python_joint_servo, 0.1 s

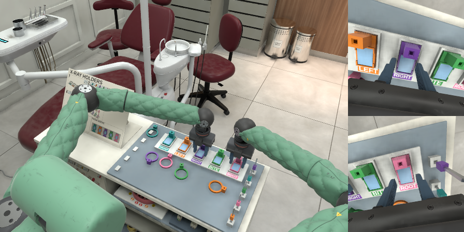R joints 103 39 -111 99 -83 76 -124, 814 -172 69, 0 0 -100, 2 -100 0, 44. L joints 95 26 -103 93 94 -79 67, 814 7 49, -1 0 -100, 1 -100 0, 44. Torso joints 570. Base. Camera -75 -323 1055, 68 36 -64, 48 -88 1
right.servo_j([1.792, 0.682, -1.936, 1.721, -1.441, 1.322, -2.167])
right.gripper.move(0.044)
left.servo_j([1.661, 0.447, -1.793, 1.620, 1.643, -1.379, 1.171])
left.gripper.move(0.044)
torso.move(0.570)
base.move(0.000, 0.000, 0.000)

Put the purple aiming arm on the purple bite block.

right.servo_j([1.838, 0.741, -1.919, 1.820, -1.427, 1.361, -2.128])
left.servo_j([1.666, 0.447, -1.789, 1.621, 1.646, -1.384, 1.171])
